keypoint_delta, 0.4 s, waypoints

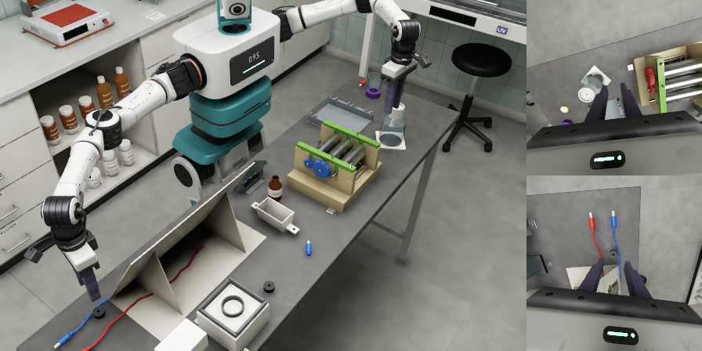R -412 1008 733, 0 100 0, -64 0 77, 48. L 409 920 1363, 0 100 0, -69 0 -72, 30. Base. Camera 1122, 0 66 75, 100 0 0

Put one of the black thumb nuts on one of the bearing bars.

R502598498501499501500499500 L500500500 B500500500
